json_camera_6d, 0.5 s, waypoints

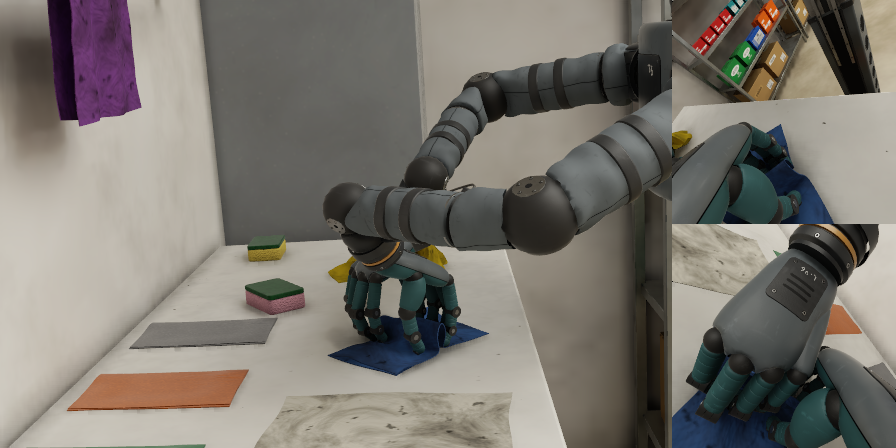R 78 144 1237, 11 99 13, -79 17 -60, 33, tips 15 25 124, 21 72 125, 4 73 125, -13 69 122, -28 71 109. L 123 152 1174, 9 98 20, -78 19 -60, 29, tips 15 -27 124, 21 -68 125, 4 -74 125, -13 -68 122, -27 -70 109. Camera 401, -8 -98 -19
{"right": {"position": [0.078, 0.144, 1.237], "rotation": [0.609, 0.036, -0.792, -0.785, 0.168, -0.596], "gripper": 0.033, "thumb": [0.015, 0.025, 0.124], "index": [0.021, 0.072, 0.125], "middle": [0.004, 0.073, 0.125], "ring": [-0.013, 0.069, 0.122], "little": [-0.028, 0.071, 0.109]}, "left": {"position": [0.123, 0.152, 1.174], "rotation": [0.620, 0.103, -0.778, -0.779, 0.194, -0.596], "gripper": 0.029, "thumb": [0.015, -0.027, 0.124], "index": [0.021, -0.068, 0.125], "middle": [0.004, -0.074, 0.125], "ring": [-0.013, -0.068, 0.122], "little": [-0.027, -0.070, 0.109]}}

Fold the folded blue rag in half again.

{"right": {"position": [0.081, 0.149, 1.238], "rotation": [0.608, 0.033, -0.793, -0.785, 0.174, -0.595], "gripper": 0.036, "thumb": [0.015, 0.022, 0.125], "index": [0.021, 0.072, 0.125], "middle": [0.004, 0.073, 0.125], "ring": [-0.013, 0.072, 0.122], "little": [-0.028, 0.074, 0.109]}, "left": {"position": [0.123, 0.158, 1.174], "rotation": [0.620, 0.101, -0.778, -0.779, 0.191, -0.597], "gripper": 0.030, "thumb": [0.015, -0.024, 0.124], "index": [0.021, -0.069, 0.125], "middle": [0.004, -0.070, 0.125], "ring": [-0.013, -0.069, 0.122], "little": [-0.027, -0.071, 0.109]}}
